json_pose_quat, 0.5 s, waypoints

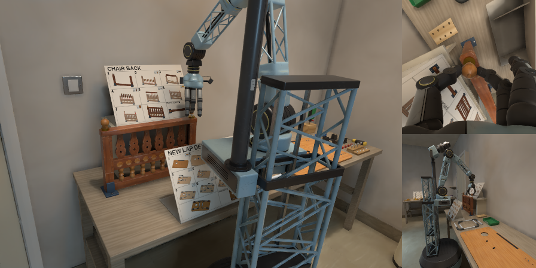R 519 144 1103, -1 0 -100, -96 27 1, 29, tips 0 -27 175, 30 94 176, 0 25 177, -30 94 176. Base. Camera -726 640 1469, 85 -38 -35, -39 -92 6
{"arm": {"position": [0.519, 0.144, 1.103], "rotation": [0.003, 0.606, -0.795, -0.004], "gripper": 0.029, "thumb": [0.000, -0.027, 0.175], "index": [0.030, 0.094, 0.176], "middle": [0.000, 0.025, 0.177], "ring": [-0.030, 0.094, 0.176]}, "base": [0.000, 0.000, 0.000]}

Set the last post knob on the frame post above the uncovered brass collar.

{"arm": {"position": [0.517, 0.141, 1.103], "rotation": [0.004, 0.606, -0.796, -0.004], "gripper": 0.015, "thumb": [0.000, -0.015, 0.171], "index": [0.030, 0.095, 0.176], "middle": [0.000, 0.007, 0.172]}}
